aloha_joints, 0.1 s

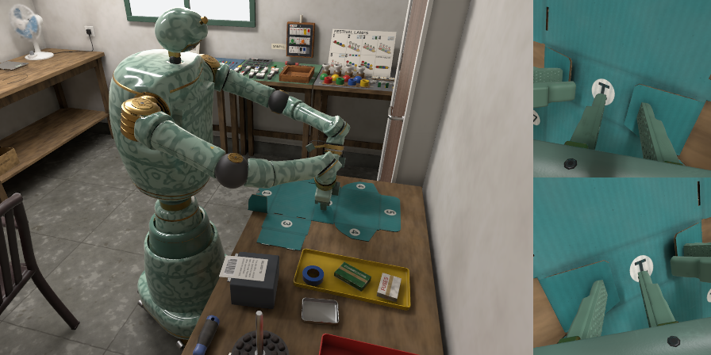R joints 83 19 -87 61 119 -76 59, 596 -58 38, 0 43 -90, 3 90 43, 36. L joints 74 13 -68 56 110 -88 59, 597 32 39, -2 -44 -90, 3 90 -44, 36. Torso joints 302. Base. Camera 664 -1121 794, -21 82 -53, 97 24 0
[1.300, 0.222, -1.194, 0.973, 1.915, -1.541, 1.035, 0.32, 1.441, 0.333, -1.516, 1.063, 2.083, -1.326, 1.037, 0.32, 0.302, 0.000, 0.000, 0.000]

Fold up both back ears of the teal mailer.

[1.280, 0.215, -1.183, 0.948, 1.909, -1.518, 0.995, 0.32, 1.414, 0.328, -1.505, 1.039, 2.077, -1.305, 0.998, 0.32, 0.302, 0.000, 0.000, 0.000]
